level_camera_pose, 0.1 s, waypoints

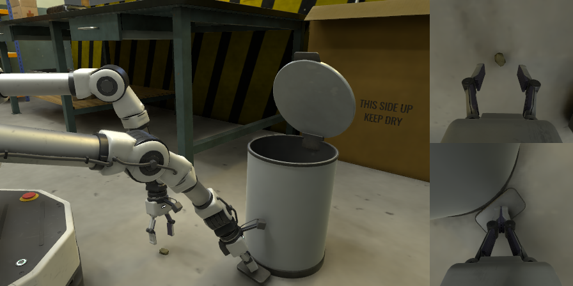R 115 645 744, 50 87 7, 14 0 -99, 0. L -176 615 850, 8 98 -17, -68 -7 -73, 62. Camera 679, 0 32 95, 100 0 0
R529661436550587507514500401000 L456654462508598483432493427062

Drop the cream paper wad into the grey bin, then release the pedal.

R529662436550587507514499401001 L456665461508598483432493427062
